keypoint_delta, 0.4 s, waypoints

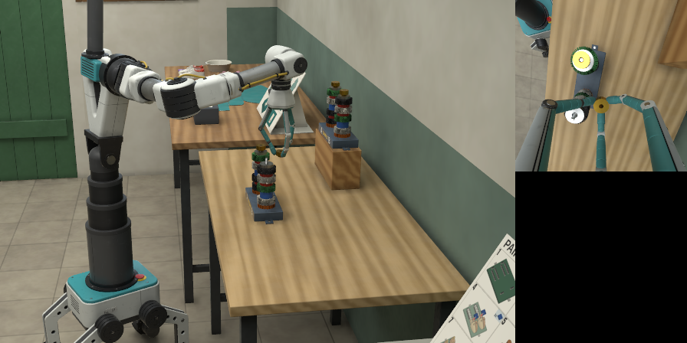R 73 725 2158, 1 100 0, 98 -1 -18, 23, tips 0 -18 198, 16 8 199, -15 9 199. Base. Camera 917, 0 34 94, 100 0 0

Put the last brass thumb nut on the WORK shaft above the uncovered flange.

R478473488512499494484499507t500514496i482488493m518490493 B500500500
